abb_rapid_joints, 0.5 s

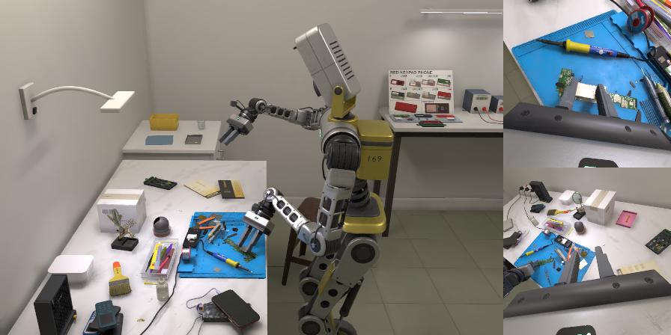R joints 29 64 -19 118 -99 57 -8, 491 -230 297, 61 55 -57, 67 -74 0, 30. L joints 5 5 -49 104 -39 -107 -92, 364 128 29, 45 54 -71, 77 -64 0, 35. Torso joints 433. Base. Camera 188 1609 991, 9 -91 -40, -99 -10 0
T_ROB_R: MoveAbsJ [29.3,63.7,-18.8,117.6,-98.7,56.7,-7.5], vmax, fine, tool0;
T_ROB_R: g_MoveTo 30.0;
T_ROB_L: MoveAbsJ [4.7,5.3,-49.1,104.3,-39.0,-106.8,-91.8], vmax, fine, tool0;
T_ROB_L: g_MoveTo 34.6;
Set_torso [433.2];
Set_base [0.0,0.0,0.0];

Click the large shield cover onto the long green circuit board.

T_ROB_L: MoveAbsJ [4.2,5.4,-49.6,102.8,-39.4,-105.5,-90.4], vmax, fine, tool0;
T_ROB_L: g_MoveTo 49.6;
